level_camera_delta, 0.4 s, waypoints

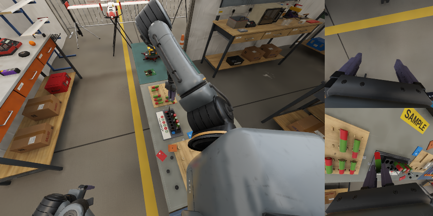R 67 606 505, -2 92 -39, 73 -25 -63, 17. L -375 697 -71, 0 100 0, -8 0 -100, 94. Base. Head -85 55. Camera 717, 0 82 57, 100 0 0

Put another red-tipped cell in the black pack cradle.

R522486434476485547483 L500500500 B500500500 E500500
